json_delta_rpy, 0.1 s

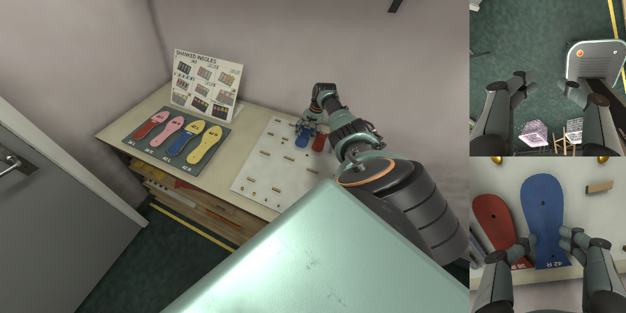R 421 -711 876, 0 0 -100, 94 34 0, 34, tips 0 -26 145, 12 25 147, -12 26 147. L 207 290 774, -3 13 -99, -11 -99 -12, 30, tips 0 24 145, 12 -23 147, -12 -23 147. Base. Head -36 52. Camera 112 -46 1512, 50 -36 -79, -59 -81 0

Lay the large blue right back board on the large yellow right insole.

{"right": {"position": {"x": 0.1, "y": -0.2, "z": 3.9}, "grip": 0.15}}
